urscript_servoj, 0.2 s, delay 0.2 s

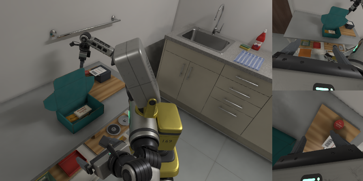R joints 83 76 -58 70 -98 104 -10, 434 -559 942, 15 2 -99, 5 -100 -2, 81. L joints 28 74 49 139 -51 92 21, 235 229 1117, 57 -62 -54, -74 -68 -1, 110. Torso joints 286. Base. Camera 183 581 1676, -11 -77 -63, -99 4 13
servoj([1.4473, 1.3213, -1.0114, 1.2243, -1.7125, 1.8210, -0.1788]) # right
rq_move(67) # right
servoj([0.4838, 1.2929, 0.8573, 2.4289, -0.8860, 1.5992, 0.3584]) # left
rq_move(0) # left
set_torso([0.286])
set_base([0.000, 0.000, 0.0000])

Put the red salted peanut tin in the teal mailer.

servoj([1.4082, 1.2888, -1.0330, 0.9748, -1.8073, 1.7109, -0.1233]) # right
set_base([0.000, 0.000, 0.0004])
